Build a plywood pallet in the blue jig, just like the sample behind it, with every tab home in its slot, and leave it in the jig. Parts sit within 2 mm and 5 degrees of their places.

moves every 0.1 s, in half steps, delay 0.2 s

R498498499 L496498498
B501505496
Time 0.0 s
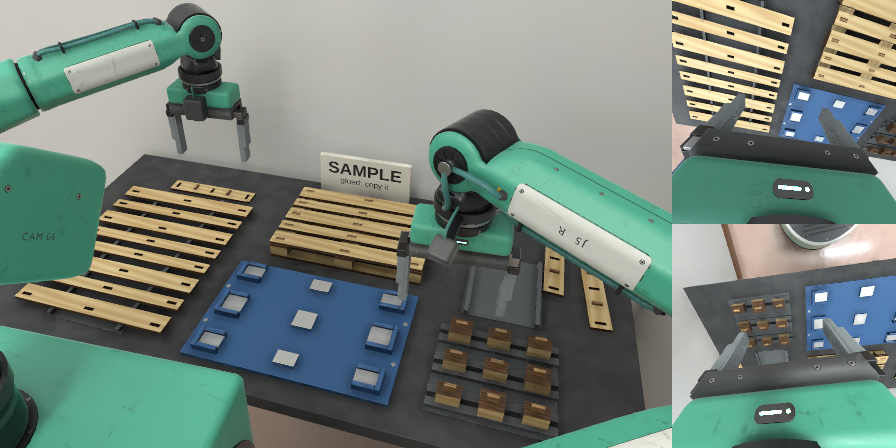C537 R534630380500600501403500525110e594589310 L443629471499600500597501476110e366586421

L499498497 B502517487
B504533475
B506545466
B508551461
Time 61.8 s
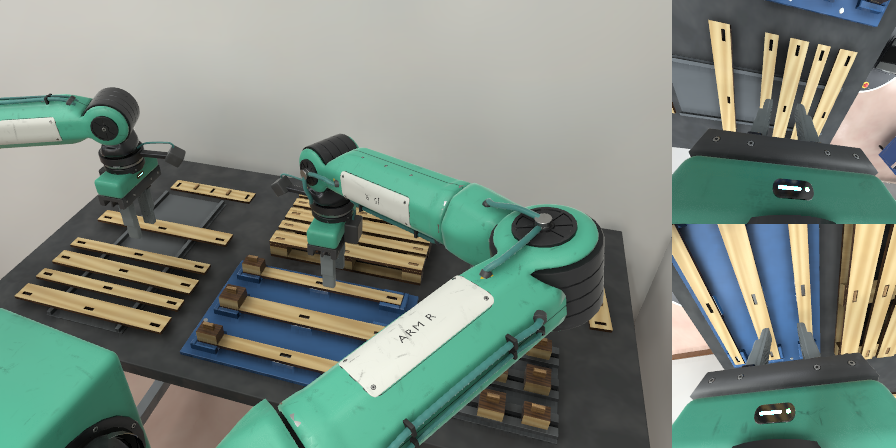C537 R499663428501600501530499595039e549592353 L412654451500600500470500404034e319602441

R595498442e540506419
R595500442e533504421
R594500441
R595498442
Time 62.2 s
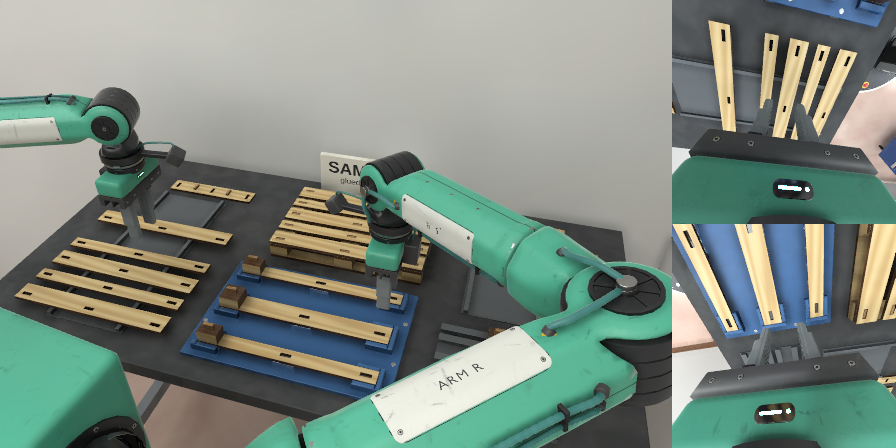C537 R521663416501600501530499595039e560594334 L412654451500600500470500404034e319602441

R597498443
R595498442
R590502444e513512427
R587512447e508510438
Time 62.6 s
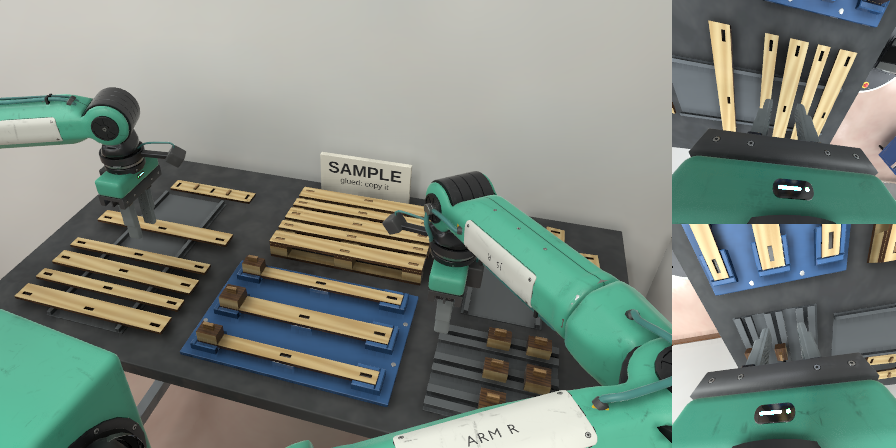C537 R542663403501600501530499595039e566597315 L412654451500600500470500404034e319602441

R567524459
R536536476
R512532492
R501516498
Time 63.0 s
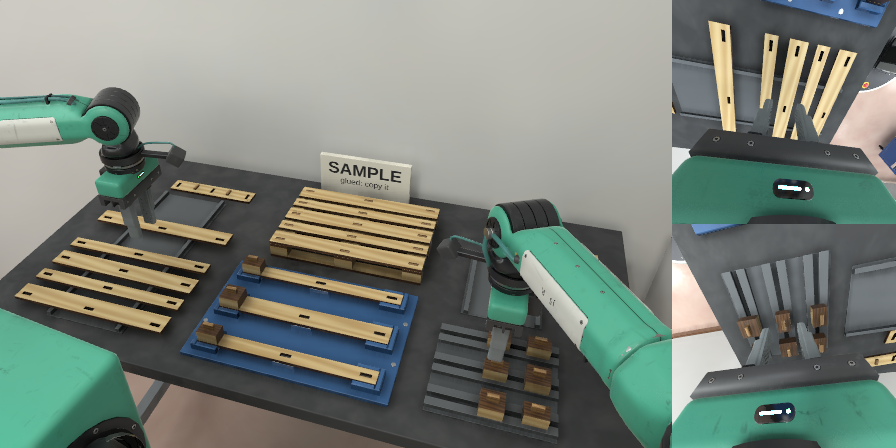C537 R559667393501600501530499595039e568600301 L412654451500600500470500404034e319602441

hold
hold
R498496499
hold
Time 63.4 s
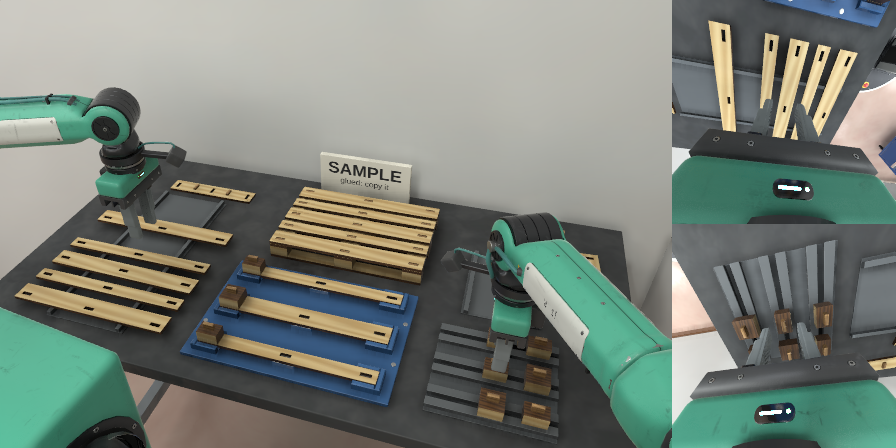C537 R559670392501600500530499595039e568602300 L412654451500600500470500404034e319602441

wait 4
R496498500
hold
hold
hold
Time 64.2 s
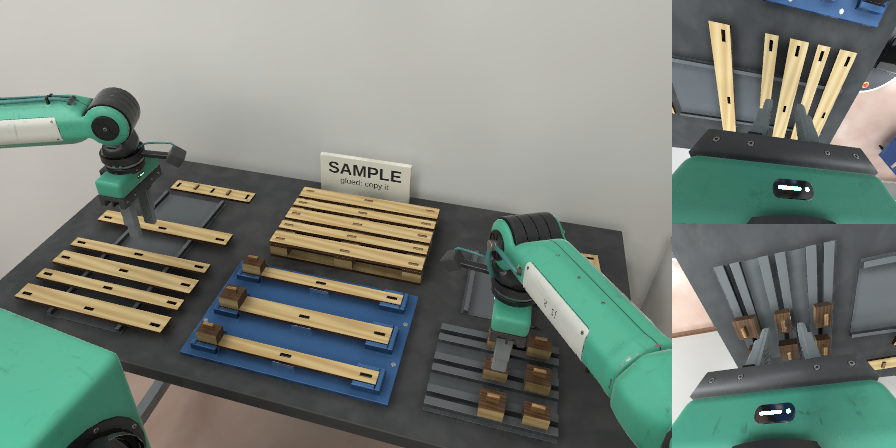C537 R559670393501600500530499595039e568602300 L412654451500600500470500404034e319602441

R496526498
R496552498
R498542499
R498518499
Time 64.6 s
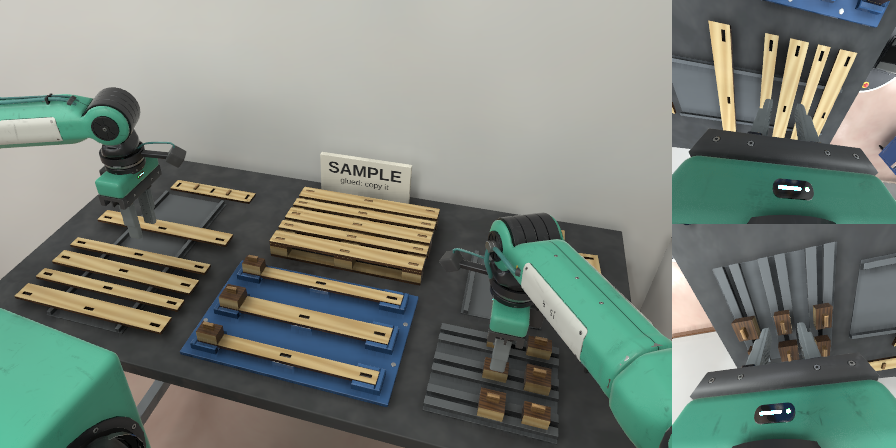C537 R559672393501600500530499595039e568603300 L412654451500600500470500404034e319602441

hold
hold
R498498499500500500461
hold
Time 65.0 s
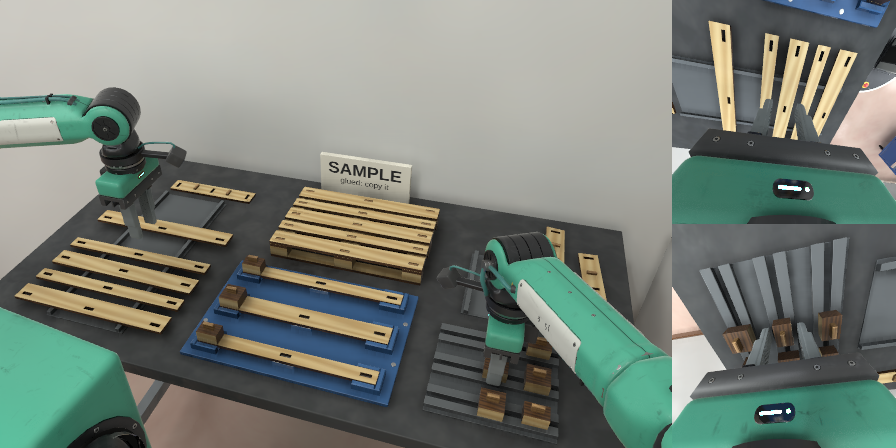C537 R559679393501600500530499595039e568604301 L412654451500600500470500404034e319602441

hold
hold
R499494497
R499476497
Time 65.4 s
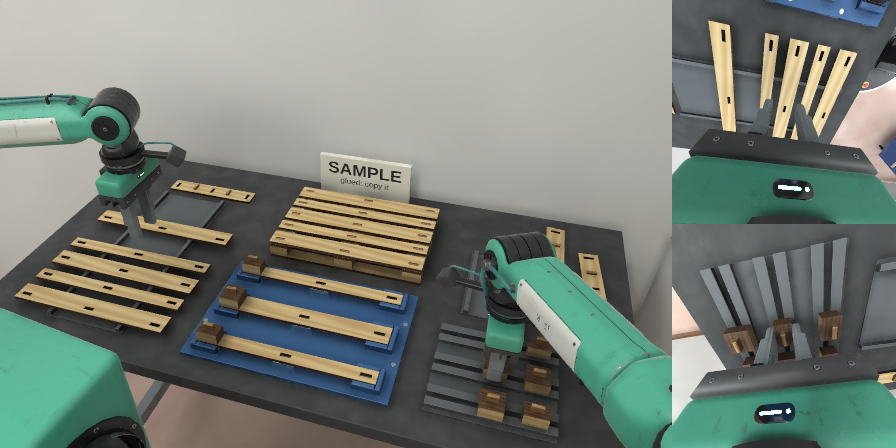C537 R559679393501600500530500595024e568604301 L412654451500600500470500404034e319602441

R494454498
R478438502
R455436503e497476512
R426456506e496478524
